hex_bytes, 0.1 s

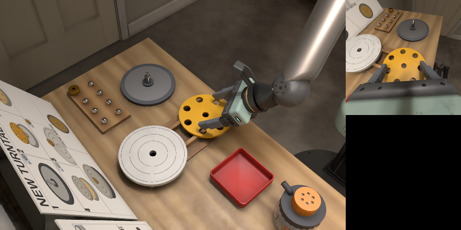R 94 744 581, -67 69 29, 40 0 92, 91. Base. Camera 1622, 0 80 60, 100 0 0

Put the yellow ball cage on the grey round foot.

7D67FC8278008008002C3800800800
